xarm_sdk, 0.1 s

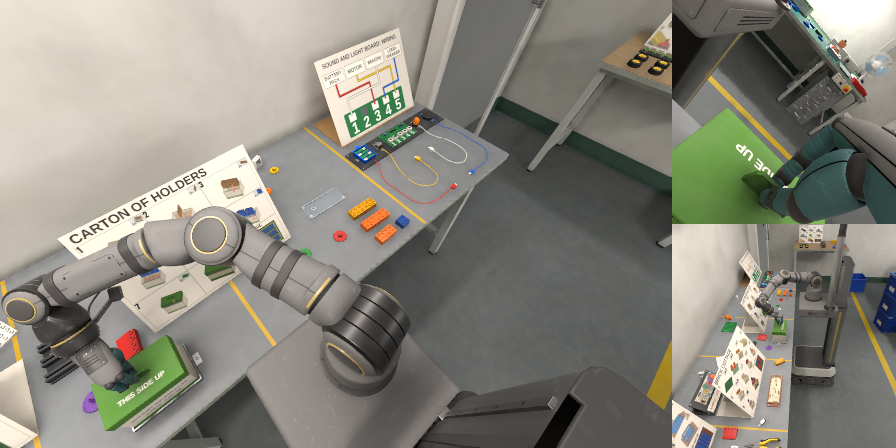R 309 360 921, -10 1 -100, -99 2 10, 0, tips 13 33 105, 14 45 106, 6 38 54. Base. Head -40 55. Camera -5 113 1550, 44 -37 -82, -64 -77 0
arm.set_servo_cartesian([308.9, 359.7, 920.8, 174.4, 0.3, -91.3])
arm.set_gripper_position(0)
arm.move_thumb(13.4, 33.2, 104.6)
arm.move_index(13.6, 45.4, 105.8)
arm.move_middle(5.5, 37.8, 53.9)
base.move(0.0, 0.0, 0.0)
head.move(-40.0, 54.9)

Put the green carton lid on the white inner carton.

arm.set_servo_cartesian([309.0, 359.3, 914.1, 174.4, 0.3, -91.3])
arm.move_thumb(14.3, 40.1, 102.4)
arm.move_index(14.7, 38.4, 103.5)
arm.move_middle(5.5, 37.3, 54.2)
